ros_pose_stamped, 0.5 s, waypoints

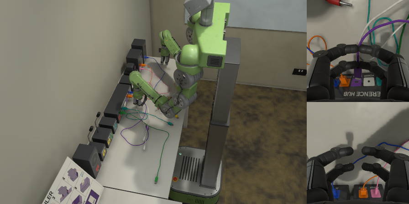R 354 -522 925, 0 0 -100, -1 100 0, 14, tips 18 -15 131, 18 15 130, -18 15 131, -18 -16 131. L 422 -30 923, -5 -12 -99, 25 96 -13, 0, tips 19 8 131, 18 -6 131, -18 -7 130, -18 9 131. Base. Camera -31 1261 2249, 20 -69 -70, -97 -24 -4
right_pose: {position: {x: 0.3538, y: -0.5222, z: 0.9249}, orientation: {x: -0.006, y: 1.000, z: 0.002, w: 0.001}}
right_gripper: {position: 0.0136}
right_thumb: {thumb_x: 0.0183, thumb_y: -0.0149, thumb_z: 0.1306}
right_index: {index_x: 0.0184, index_y: 0.0147, index_z: 0.1303}
right_middle: {middle_x: -0.0184, middle_y: 0.0150, middle_z: 0.1307}
right_ring: {ring_x: -0.0184, ring_y: -0.0155, ring_z: 0.1308}
left_pose: {position: {x: 0.4222, y: -0.0303, z: 0.9234}, orientation: {x: -0.125, y: -0.990, z: 0.064, w: 0.019}}
left_gripper: {position: 0.0000}
left_thumb: {thumb_x: 0.0187, thumb_y: 0.0075, thumb_z: 0.1307}
left_index: {index_x: 0.0184, index_y: -0.0060, index_z: 0.1310}
left_middle: {middle_x: -0.0184, middle_y: -0.0073, middle_z: 0.1303}
left_ring: {ring_x: -0.0184, ring_y: 0.0088, ring_z: 0.1305}
base: {forward: 0.0000, left: 0.0000, turn_left: 0.000}

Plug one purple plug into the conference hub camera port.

right_pose: {position: {x: 0.3539, y: -0.5223, z: 0.9248}, orientation: {x: -0.006, y: 1.000, z: 0.003, w: 0.002}}
right_thumb: {thumb_x: 0.0183, thumb_y: -0.0148, thumb_z: 0.1305}
right_index: {index_x: 0.0184, index_y: 0.0148, index_z: 0.1303}
right_middle: {middle_x: -0.0184, middle_y: 0.0151, middle_z: 0.1307}
right_ring: {ring_x: -0.0184, ring_y: -0.0153, ring_z: 0.1310}
left_pose: {position: {x: 0.4581, y: -0.0687, z: 0.8852}, orientation: {x: -0.010, y: -0.997, z: 0.070, w: 0.012}}
left_thumb: {thumb_x: 0.0187, thumb_y: -0.0094, thumb_z: 0.1177}
left_index: {index_x: 0.0184, index_y: 0.0190, index_z: 0.1100}
left_middle: {middle_x: -0.0184, middle_y: 0.0177, middle_z: 0.1113}
left_ring: {ring_x: -0.0184, ring_y: -0.0162, ring_z: 0.1115}
base: {forward: 0.0002, left: 0.0000, turn_left: 0.000}
